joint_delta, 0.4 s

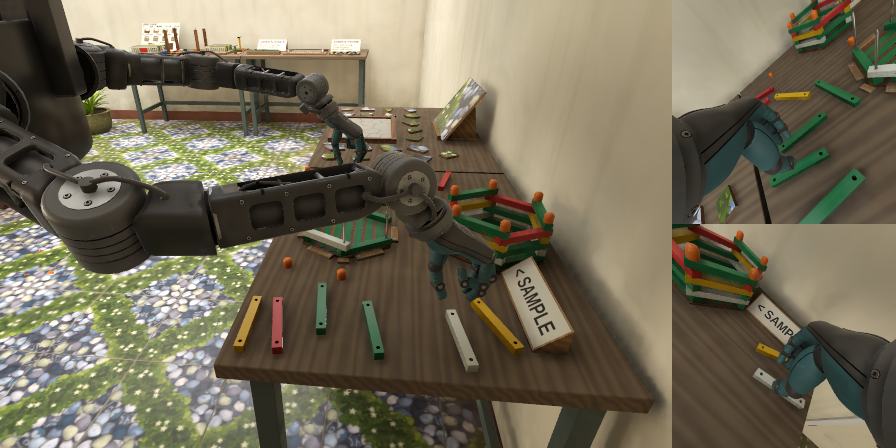R joints 70 42 -61 55 61 -57 14, 746 -413 876, 0 0 -100, 100 -6 0, 27, tips 15 26 124, 24 68 126, 6 68 126, -10 40 66. L joints 79 43 -85 76 75 -49 12, 692 225 866, 0 0 -100, -92 40 0, 28, tips 15 -26 124, 24 -68 125, 6 -68 125, -10 -40 66. Torso joints 267. Base. Camera 482 -897 1280, 13 87 -48, 99 -16 -1

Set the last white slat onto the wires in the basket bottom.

R516461504400486522486501t500500500i500500500m500500500r500500500 L500500500501500500500501t500499500i500499500m500499500r500500500 B500500500
